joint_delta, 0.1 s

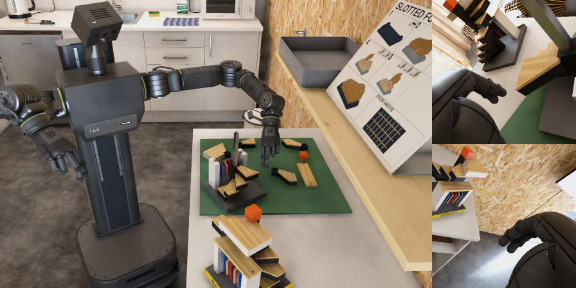R joints 128 55 -105 102 97 -60 24, 552 -196 1081, 13 6 -99, 90 42 14, 60, tips 12 3 105, 20 75 105, 6 76 105, -9 34 55, -18 33 50. L joints 107 84 -109 93 117 -50 -44, 511 423 885, 14 -2 -99, -74 66 -11, 81, tips 12 7 104, 20 -86 105, 5 -86 105, -8 -34 55, -18 -33 49. Torso joints 593. Base. Camera 1266 -238 1561, -73 44 -53, 51 86 1

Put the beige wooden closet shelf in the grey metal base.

R500499500500500499500499t500501500i500500500m500500500r500500500l500500500 L506527501512399528645500t500500500i500501500m500501500r500500500l501500501 B500500500
